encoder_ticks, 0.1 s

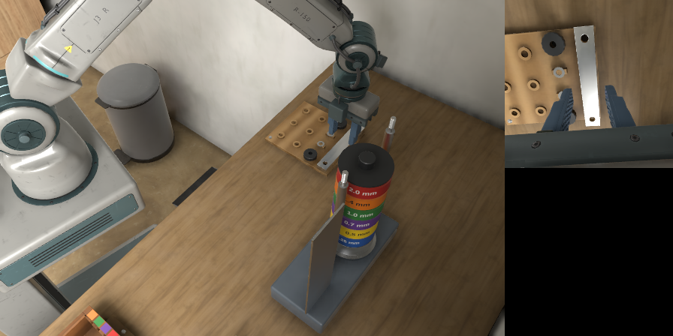R joints 13 49 -21 87 21 48 -54, 582 -256 64, 0 0 -100, 22 -98 0, 39. Torso joints 523. Base. Camera 58 -698 822, 33 51 -79, 80 -60 -5
2191,2605,1812,3038,2287,2594,1437,39,523,0,0,2048

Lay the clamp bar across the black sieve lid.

2197,2626,1821,3039,2292,2571,1433,39,523,0,0,2048
